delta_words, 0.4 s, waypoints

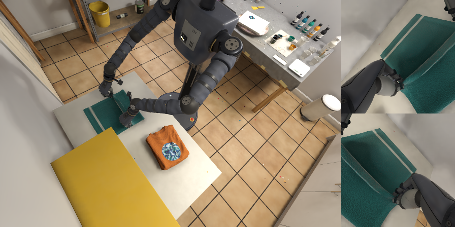R -301 981 615, 14 98 15, -64 20 -74, 0, tips 15 38 126, 21 52 126, 3 52 126, -12 47 122, -28 49 109. L -152 981 420, 19 98 9, 88 -21 42, 0, tips 16 -38 125, 21 -52 126, 3 -49 124, -12 -46 122, -28 -49 109. Base. Camera 1040, 12 89 45, 99 -13 0

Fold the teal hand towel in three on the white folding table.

R down 2 near 1 tipaway 0t506543475i498476488m502488493r500500500l500500500 L left 1 down 2 tipaway 0t505458477i497524488m502509495r500499500l500500500 B500500500
